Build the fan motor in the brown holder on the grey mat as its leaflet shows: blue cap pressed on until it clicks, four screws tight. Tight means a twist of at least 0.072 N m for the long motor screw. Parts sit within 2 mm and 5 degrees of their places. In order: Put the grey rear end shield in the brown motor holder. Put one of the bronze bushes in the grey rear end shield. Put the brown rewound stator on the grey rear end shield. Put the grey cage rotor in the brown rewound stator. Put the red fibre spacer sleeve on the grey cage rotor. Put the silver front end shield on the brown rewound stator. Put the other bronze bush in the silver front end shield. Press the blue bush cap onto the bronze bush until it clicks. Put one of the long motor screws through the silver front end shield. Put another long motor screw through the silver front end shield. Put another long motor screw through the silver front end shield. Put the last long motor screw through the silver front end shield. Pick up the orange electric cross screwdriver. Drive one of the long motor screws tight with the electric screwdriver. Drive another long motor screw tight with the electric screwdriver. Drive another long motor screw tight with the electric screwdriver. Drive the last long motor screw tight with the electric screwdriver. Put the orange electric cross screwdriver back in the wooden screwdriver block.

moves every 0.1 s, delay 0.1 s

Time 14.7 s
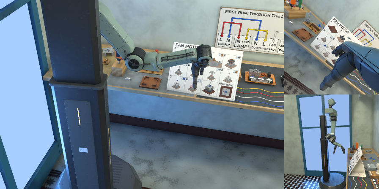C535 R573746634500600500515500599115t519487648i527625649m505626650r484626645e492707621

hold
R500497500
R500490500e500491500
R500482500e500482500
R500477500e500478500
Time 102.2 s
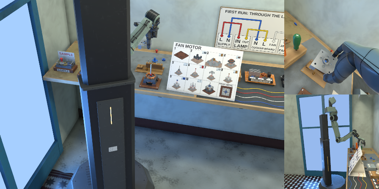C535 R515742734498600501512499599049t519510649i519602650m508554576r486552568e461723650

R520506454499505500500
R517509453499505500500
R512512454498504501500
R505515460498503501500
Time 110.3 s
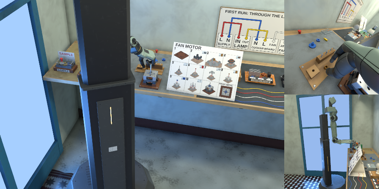C535 R511783735500598521598496519013t520533649i521578650m508553590r487548580e444726636

hold
R499503501
R499505503
R499505505
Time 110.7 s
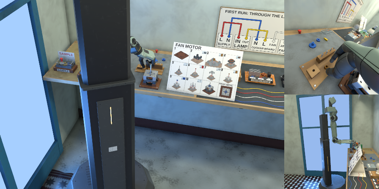C535 R511784735500598521598496519013t520533649i521578650m508553590r487548580e444726636

R499505505501500500500
R500507502
R500508500
R500509499
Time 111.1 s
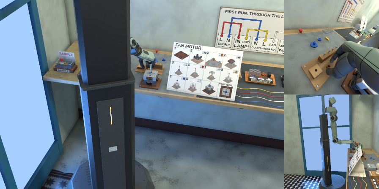C535 R511787737500598522598496519013t520533649i521578650m508553590r487548580e445726637

R500509500
R500505500
hold
hold
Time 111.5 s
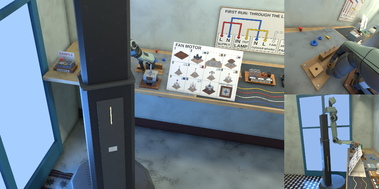C535 R511790737500598522598496519013t520533649i521578650m508553590r487548580e445726638

R500500500t500504500i500497500
Rt500506500i500496500
Rt500506500i500495500
Rt500505500i501495500
Rt500505500i501495500
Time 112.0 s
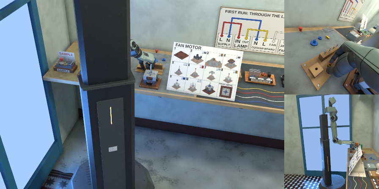C535 R511790737500598522598496519006t520538649i521575650m508553590r487548580e445726638

Rt500505500i501495500
Rt500503499i500497499m500500499r500500499
Rt501508497i501492497m500500497r500500497
Rt501513495i502487495m500499496r500500496
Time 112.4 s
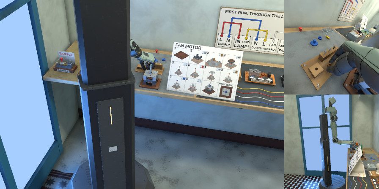C535 R511790737500598522598496519002t520541649i522572651m508553590r487548580e445726638

Rt501514495m500500496r500500496
Rt501514496i502487496m500500496r500500496
Rm500500496r500500497
Rm500500496r500500497
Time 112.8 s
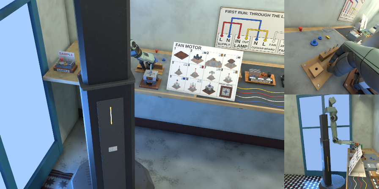C535 R511790737500598522598496519001t520542648i522571650m508553585r487548575e445726638

Rm500500496r500501497
hold
R500496498m500500496r500501497
R501489496500499500500
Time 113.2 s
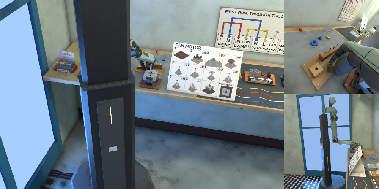C535 R511790737500598522598496519001t520542649i522571650m508553580r487549571e445726638

R502482490500497500500m500501497r500501498
R502475483500495500500
R503470477500493499500r500502499
R504466471500491499500
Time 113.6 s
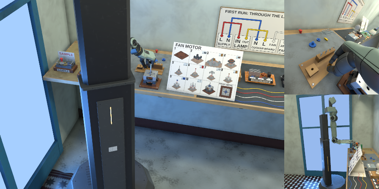C535 R511782733499598522597496524001t520542649i522571650m508554576r487550569e443726633

R505464468500489500500
R505464466500489500500
R506465465500489499500
R506467465500488499500
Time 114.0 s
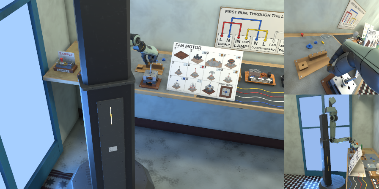C535 R513767719496598522592495538001t520542649i522571650m508554576r487552568e435725624

R506471466500489500500
R505477468499490500500
R504487475499492500500
R503500483500494500500
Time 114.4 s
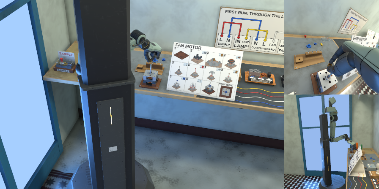C535 R515754704494598521584494553001t520542649i522571650m508554576r487552568e428724624

R502506491
hold
R500501500499500500500
R500500500
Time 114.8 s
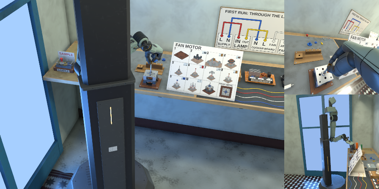C535 R516754699493597521581493558001t519542649i522571650m508554576r487552568e426724624

hold
R500500499501500500500t503513496r500500499
R500501498502500500500
R500502498502500501500
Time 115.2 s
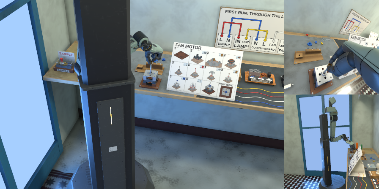C535 R516754699493598521581493558001t520542649i522571650m508554576r487552568e426724624

R501503499
R501504500
R500505501
R499504500
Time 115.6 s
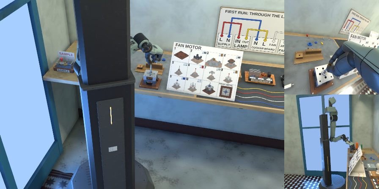C535 R516755698492597523581493558001t521542649i522571650m508554576r487552567e425723625

hold
R500500500
hold
hold
R500510500
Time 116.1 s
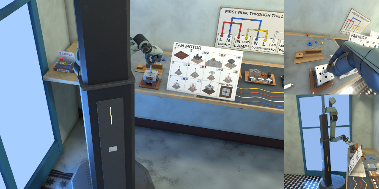C535 R516756699492597523581493558001t521542649i522571650m508554576r487552567e425723624

R500521500
R499524499
R499523499
R499518499
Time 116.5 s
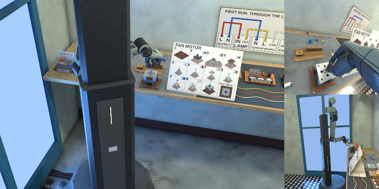C535 R516763698492597523581493558001t521542649i522571650m508554576r487552567e424723624

R500512500
R500507500
R500505500
R500504500
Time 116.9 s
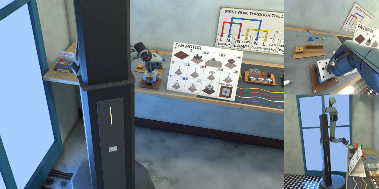C535 R516770698492597523581493558001t521542649i522571650m508554576r487552567e423723623

R500503500
R500502500
R500502500
hold
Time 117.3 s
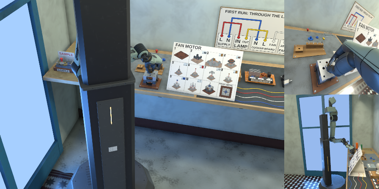C535 R516771698492597523581493558001t521542649i522571650m508554576r487552567e423723623

hold
Rt500510497i501490497
Rt500503499i500497499
Rt500499500i500501500
